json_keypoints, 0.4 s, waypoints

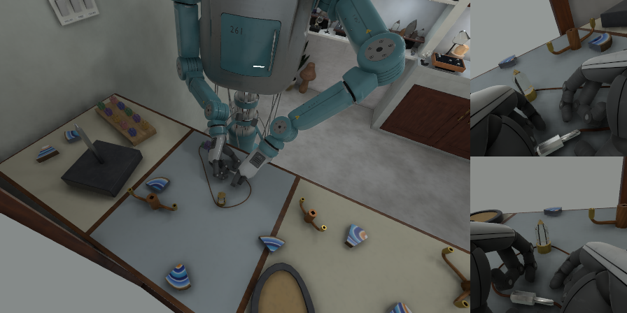R 488 43 818, 29 67 -68, 92 -40 -1, 19, tips 18 24 106, 17 72 107, 6 45 68. L 497 64 817, -7 -34 -94, -96 29 -4, 24, tips 17 -20 106, 16 -75 107, 7 -44 68. Base. Camera 895 113 1415, -63 -10 -77, -23 97 6
{"right": {"points": [453.9, -38.2, 899.7, 470.7, 50.4, 818.1, 506.2, 34.8, 817.8], "thumb": [17.6, 24.3, 106.3], "index": [17.4, 71.6, 106.7], "middle": [6.3, 44.6, 68.1]}, "left": {"points": [504.9, 104.6, 929.7, 476.0, 70.6, 816.1, 518.1, 57.8, 817.7], "thumb": [17.4, -20.4, 105.9], "index": [16.3, -75.4, 106.6], "middle": [6.5, -43.6, 68.1]}, "base": [0.0, 0.0, 0.000]}

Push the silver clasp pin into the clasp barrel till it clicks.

{"right": {"points": [454.5, -39.2, 897.4, 460.7, 54.0, 815.9, 517.3, 29.1, 815.2], "thumb": [13.9, 10.2, 108.5], "index": [13.9, 88.3, 105.2], "middle": [6.3, 44.3, 80.0]}, "left": {"points": [504.3, 105.4, 926.8, 469.6, 73.3, 813.0, 523.4, 57.1, 815.1], "thumb": [14.5, -7.9, 105.8], "index": [15.7, -78.2, 106.8], "middle": [6.5, -43.7, 73.4]}, "base": [0.1, 0.0, 0.000]}
